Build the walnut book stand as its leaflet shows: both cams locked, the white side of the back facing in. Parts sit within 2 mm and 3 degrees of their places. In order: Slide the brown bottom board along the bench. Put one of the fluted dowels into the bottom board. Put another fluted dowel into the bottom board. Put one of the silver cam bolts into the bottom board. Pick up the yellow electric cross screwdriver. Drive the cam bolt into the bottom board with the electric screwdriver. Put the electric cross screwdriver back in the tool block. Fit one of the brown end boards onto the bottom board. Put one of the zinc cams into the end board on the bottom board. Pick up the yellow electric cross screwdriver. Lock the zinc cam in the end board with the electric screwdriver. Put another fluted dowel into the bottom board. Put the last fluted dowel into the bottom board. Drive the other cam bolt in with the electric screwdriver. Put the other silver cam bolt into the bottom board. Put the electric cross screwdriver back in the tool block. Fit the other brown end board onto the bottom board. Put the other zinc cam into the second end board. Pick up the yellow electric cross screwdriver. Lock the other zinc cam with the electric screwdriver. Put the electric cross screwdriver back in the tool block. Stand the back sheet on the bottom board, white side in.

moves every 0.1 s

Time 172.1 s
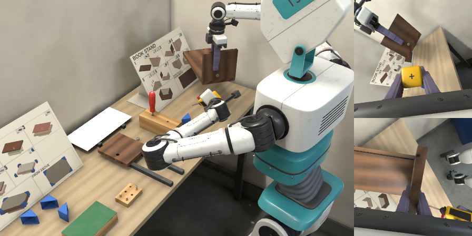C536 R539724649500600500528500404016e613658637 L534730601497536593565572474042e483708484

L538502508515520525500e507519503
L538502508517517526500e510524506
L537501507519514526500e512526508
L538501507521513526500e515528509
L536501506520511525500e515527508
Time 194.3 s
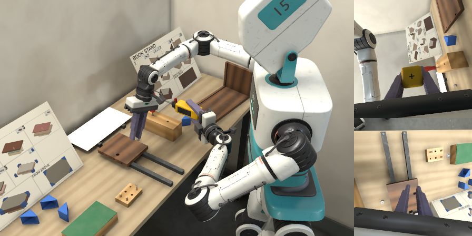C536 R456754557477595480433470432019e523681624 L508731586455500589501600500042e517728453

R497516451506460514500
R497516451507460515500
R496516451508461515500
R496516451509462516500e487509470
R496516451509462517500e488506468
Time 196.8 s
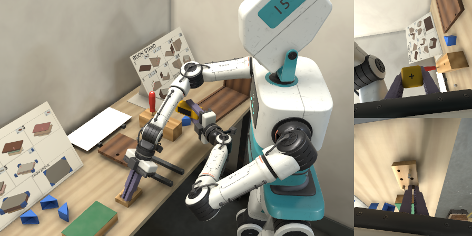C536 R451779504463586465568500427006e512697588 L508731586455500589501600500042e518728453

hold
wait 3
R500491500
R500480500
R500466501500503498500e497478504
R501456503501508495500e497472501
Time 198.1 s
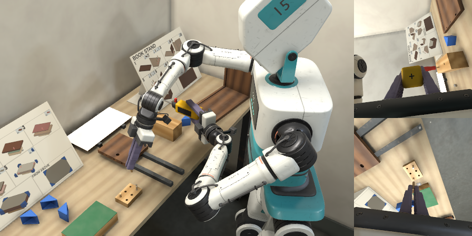C536 R456749518468593481532491406006e512676597 L508732586455500589501600500042e517728453

R518477548502522492500
R519478548502521492500e511480526
R518478548503522493500
R518478549503522494500
R519477548503522495500
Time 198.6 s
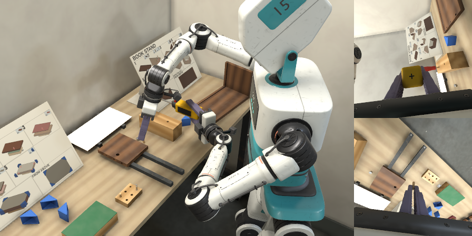C536 R465737544475597496490493401006e519666613 L508731586455500589501600500042e517728453

R519477548503522495500
R518478549504522496500e518484522
R518478549504522497500e519484521
R519478549505522497500e519486520
R519478549505523498500e519489519
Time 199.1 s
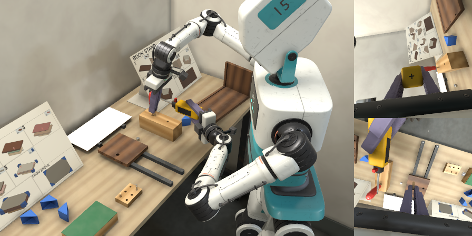C536 R475724571481598511451500413006e529659626 L508731586455500589501600500042e517728453

R519480549505523499500e521490519
R521486551506523499500
R523493551506524500500
R525503551507525501500
R526511549507524501500
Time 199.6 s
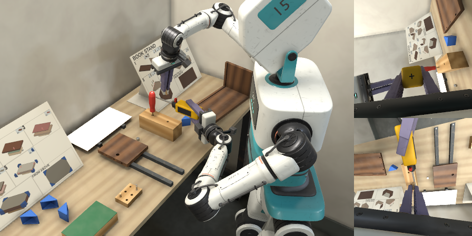C536 R486718598489596527418506443006e541657638 L509731586455500589501600500042e517728453

R526519545507523502500e521509520
R526526542507521502500e521511519
R526529539507520503500e520515518
R526531537506519503500e520518517
R525533536507518504500e519518515
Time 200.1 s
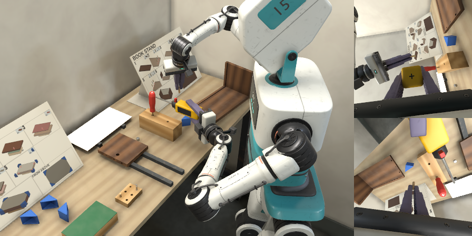C536 R500732621497591541402506480006e553665649 L508731586455500589501600500042e517728453

R524534535507518504500e518518513
R522537531506516504500e516518511
R519541526505513503500
R516545517503507502500
R515548509
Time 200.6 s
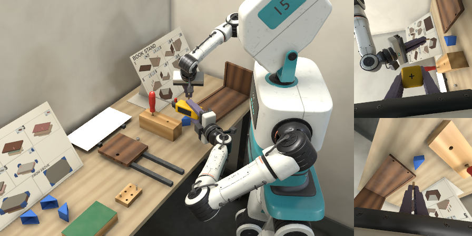C536 R511754636504587549400500507006e560675654 L508731586455500589501600500042e517728453

R518547507
R521541507
R514525505
R505508501e505507502
hold
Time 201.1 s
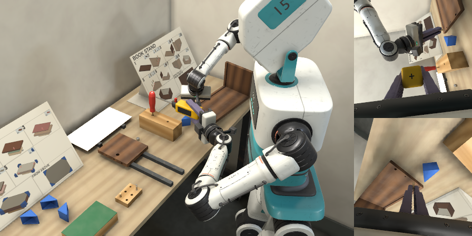C536 R518771639503587549400500506006e564682656 L509731586455500589501600500042e517728453

R500499500
R500500502
R500504511
R500508519501500500500
R500510516e507507503
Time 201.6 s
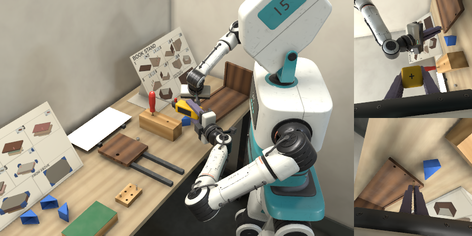C536 R518773644503587550400500506006e566683657 L509731586455500589501600500042e517728453

R500511509e502506501
R499509504e499503500
R499507501e498502498
R500507500e498504498
R500507500
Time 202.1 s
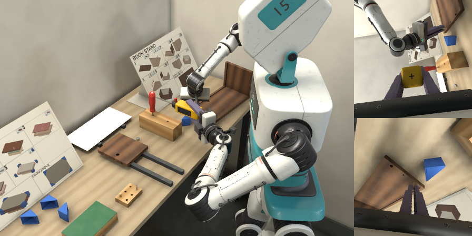C536 R518778646503586550400500506006e566685657 L508731586455500589501600500042e517728453

R500508499
R500512500
R500516500
R500518500
R500514500
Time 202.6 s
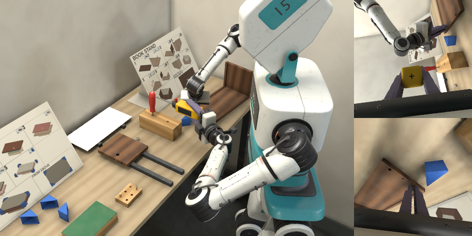C536 R518781646503586551400500507006e564686656 L509731585455500589500600500042e517728453

R500510500
R500503500
R500497500
R500495500
hold
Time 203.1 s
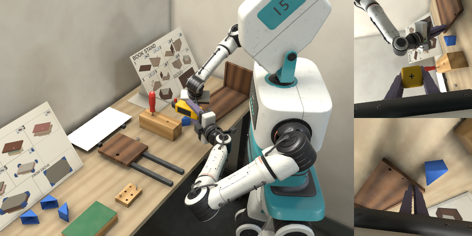C536 R518780646503587550400500506006e566686657 L508732586455500589501600500042e517728453

hold
hold
R500499499500500500513
hold
hold
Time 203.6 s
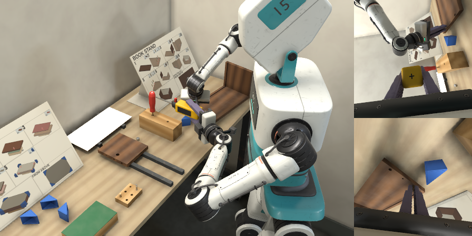C536 R518780646503587550400500506006e566686657 L508731586455500589501600500042e517728453

hold
R500500500
hold
hold
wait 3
L496479500
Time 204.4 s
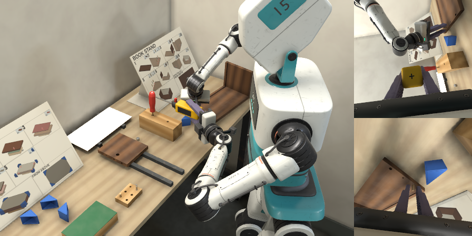C536 R518780646503587550400500506019e566686657 L508731586455501589501600500042e517728453

L492458500
L490450501e479463505
R500497499 L490450501e481462505
R500485496 L490450501e485464504
R498473491500499499500 L491450501e487463503
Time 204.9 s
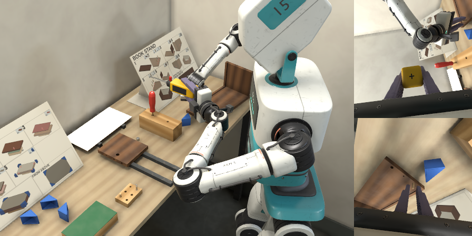C536 R518776645503587550400500506019e566685657 L503704586455501589501600499042e508710455

R492470479497493498500 L491450500e489461502
R484473467495487496500 L490451500e491460500
R478479459493482494500 L489451501e494461501
R475485455492478494500 L489451500e496460499
R473488454492477495500 L490450500
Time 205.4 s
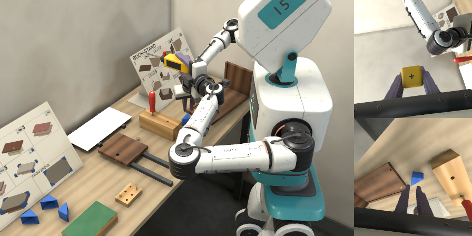C536 R508764625497592540404507475019e558680654 L498677586455501589501600499042e503687456

R473490453492476496500 L490450500
R473492452493476497500e472490485 L490450501
R473494452493475497500 L491454501
R473495452493475498500 L495471500
R473498451493475498500
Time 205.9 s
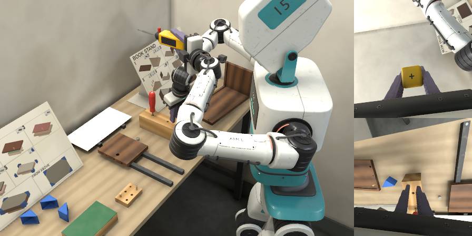C536 R494760598488596524426507433019e542677645 L494656587455501589501600499042e505669455

R473499451493475499500 L499499499
R473500451493475500500e477498479
R473500452494474501500
R473499452495474503500
R473500452495474504500
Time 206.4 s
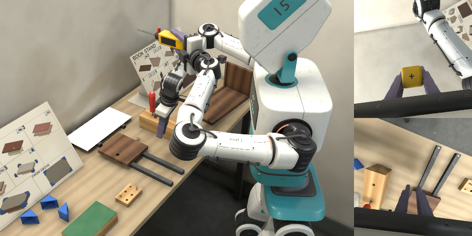C536 R479760571480598506467499406019e529677632 L494656586455500589501600500042e505669455

R472500452496475505500
R472501452497475505500e482503476
R473502451497475506500e482504473
R473504452497475507500e485506475
R474506453497475508500
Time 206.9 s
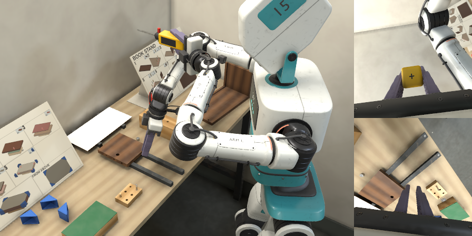C536 R464761544472595489515493401019e519679617 L494657586455500589501600500042e505669455

R474508455498476508500
R474510455498477508500
R475513455498477509500
R475514456498478510500
R475514457499479511500e492516468
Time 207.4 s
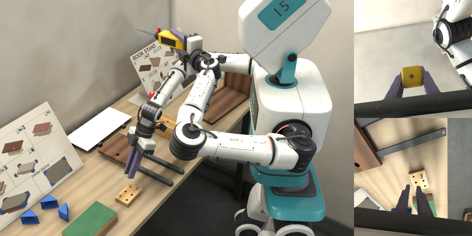C536 R451767519466590472556495417019e513688601 L493656587455500589501600500042e505669455

R477513460499480511500e494515469
R485509476499488507500
R494504493500496503500
L501499501
hold
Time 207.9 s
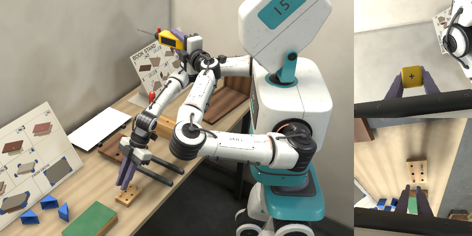C536 R446771510464587466568500427019e512692592 L494656587455500589501600500042e505669455

hold
hold
R500500501
L499500500
R500500501
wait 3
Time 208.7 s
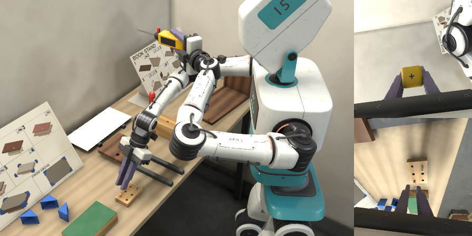C536 R446771510463587466568500427019e512692593 L493657587455500589501600500042e505669455

R497510495499501500500
R495519492
R496521493 L500499500
R498517497
R500510499
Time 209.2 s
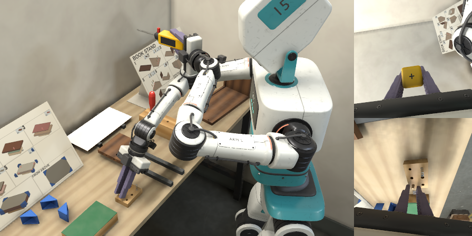C536 R445779508463587466568500426019e512698588 L493657587455500589501600500042e505669455

hold
hold
R500499500500500500481
hold
hold
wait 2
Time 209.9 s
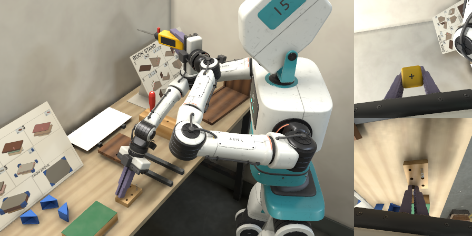C536 R444779508463587466568500426006e512698588 L493657587455500589501600500042e505669455

hold
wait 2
R500491500
R500480501
R502466504500502499500
R507458508499505496500e498473513
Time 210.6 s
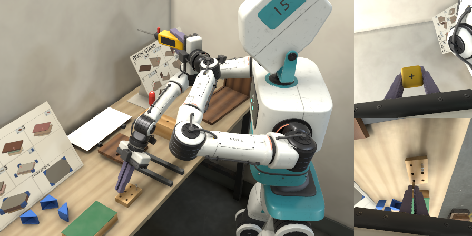C536 R445771508463586466567499425006e512694591 L493657587455500589501600500042e505669455

R515461520499513492500
R524471531499520488500
R530483540499526486500
R534493545499529484500
R536499546500531484500e510489529
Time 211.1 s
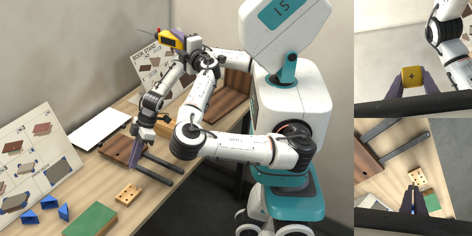C536 R457757526470593477532487406006e514682606 L493656587455500589500600500042e505669455

R536501546500531484500e511488527
R536502547502532486500
R536503547503533487500
R535502547504533488500
R536502547505533489500
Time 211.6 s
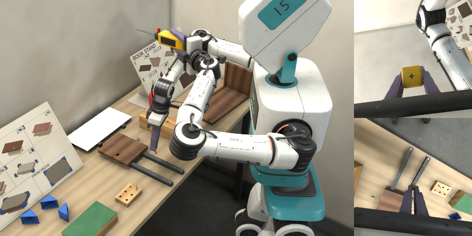C536 R476757551485599493469489406006e521677621 L493657587455500589501600500042e505669455

R536502547506533491500
R536503547507533493500e517493522
R536504547508533494500e517492520
R535504547509533494500
R535506546509533495500
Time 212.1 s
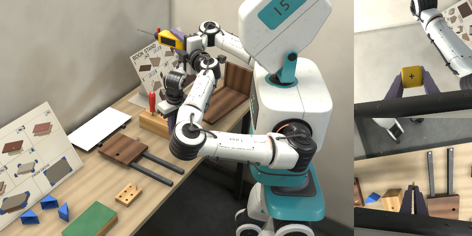C536 R495759577498599511419505441006e531674634 L493656587455500589501600500042e505669455

R534508545509532496500
R534509544510531496500
R534510543511531497500
R534510543512530499500e520503516
R533510543512529500500e521503515
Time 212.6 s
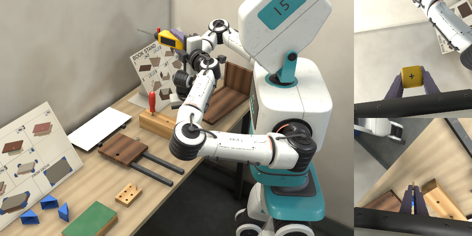C536 R513763601513596526401514498006e542677645 L493656587455500589501600500042e505669455

R532510543513529501500e521504514
R533511543515529501500
R533510543516528503500
R531509540515525504500
R519505524509516502500
